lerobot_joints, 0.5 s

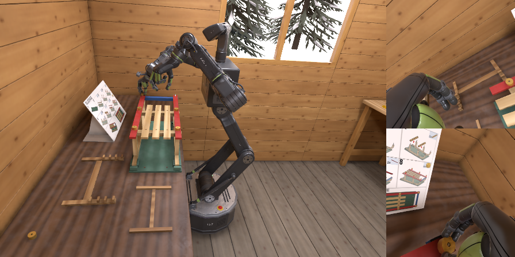R joints 99 38 -105 108 62 -98 120, 503 -212 218, 0 0 -100, 62 -78 0, 18, tips 11 30 124, 24 61 124, 6 64 125, -10 42 56, -22 41 51. L joints 156 82 -109 114 92 -100 38, 364 402 480, 1 0 -100, -99 -17 -1, 33, tips 16 -23 124, 24 -71 126, 7 -71 125, -10 -40 66, -21 -39 60. Torso joints 456. Base. Camera 355 1404 831, -13 -87 -48, -99 10 7
{"right_j1.pos": 98.7, "right_j2.pos": 38.4, "right_j3.pos": -104.9, "right_j4.pos": 107.6, "right_j5.pos": 61.8, "right_j6.pos": -97.7, "right_j7.pos": 120.5, "right_grip.pos": 18, "right_thumb_x.pos": 10.6, "right_thumb_y.pos": 29.9, "right_thumb_z.pos": 123.7, "right_index_x.pos": 24.1, "right_index_y.pos": 61.2, "right_index_z.pos": 124.5, "right_middle_x.pos": 5.8, "right_middle_y.pos": 64.1, "right_middle_z.pos": 124.7, "right_ring_x.pos": -10.0, "right_ring_y.pos": 42.4, "right_ring_z.pos": 56.2, "right_little_x.pos": -21.6, "right_little_y.pos": 41.5, "right_little_z.pos": 51.2, "left_j1.pos": 155.6, "left_j2.pos": 82.1, "left_j3.pos": -108.8, "left_j4.pos": 113.7, "left_j5.pos": 92.0, "left_j6.pos": -100.1, "left_j7.pos": 38.2, "left_grip.pos": 34, "left_thumb_x.pos": 15.6, "left_thumb_y.pos": -23.2, "left_thumb_z.pos": 124.1, "left_index_x.pos": 23.8, "left_index_y.pos": -71.0, "left_index_z.pos": 125.5, "left_middle_x.pos": 6.5, "left_middle_y.pos": -70.5, "left_middle_z.pos": 125.1, "left_ring_x.pos": -9.9, "left_ring_y.pos": -40.4, "left_ring_z.pos": 65.7, "left_little_x.pos": -21.5, "left_little_y.pos": -38.6, "left_little_z.pos": 59.7, "t1.pos": 456.3, "forward.pos": 0.0, "left.pos": 0.0, "turn_left.pos": 0.0}

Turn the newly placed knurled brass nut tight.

{"right_j1.pos": 97.7, "right_j2.pos": 34.3, "right_j3.pos": -103.9, "right_j4.pos": 101.8, "right_j5.pos": 66.9, "right_j6.pos": -104.4, "right_j7.pos": 131.0, "right_grip.pos": 2, "right_thumb_x.pos": 23.9, "right_thumb_y.pos": 53.8, "right_thumb_z.pos": 115.8, "right_index_x.pos": 21.9, "right_index_y.pos": 51.4, "right_index_z.pos": 121.4, "right_middle_x.pos": 5.5, "right_middle_y.pos": 53.7, "right_middle_z.pos": 121.3, "right_ring_x.pos": -10.1, "right_ring_y.pos": 42.7, "right_ring_z.pos": 56.0, "right_little_x.pos": -21.0, "right_little_y.pos": 41.0, "right_little_z.pos": 51.4, "left_j1.pos": 155.6, "left_j2.pos": 82.0, "left_j3.pos": -108.8, "left_j4.pos": 113.8, "left_j5.pos": 92.1, "left_j6.pos": -100.2, "left_j7.pos": 38.3, "left_grip.pos": 34, "left_thumb_x.pos": 16.0, "left_thumb_y.pos": -23.4, "left_thumb_z.pos": 124.9, "left_index_x.pos": 23.8, "left_index_y.pos": -70.9, "left_index_z.pos": 125.5, "left_middle_x.pos": 6.2, "left_middle_y.pos": -71.1, "left_middle_z.pos": 125.8, "left_ring_x.pos": -9.9, "left_ring_y.pos": -40.6, "left_ring_z.pos": 65.0, "left_little_x.pos": -21.0, "left_little_y.pos": -39.1, "left_little_z.pos": 59.3, "t1.pos": 456.4, "forward.pos": 0.1, "left.pos": 0.1, "turn_left.pos": 0.0}
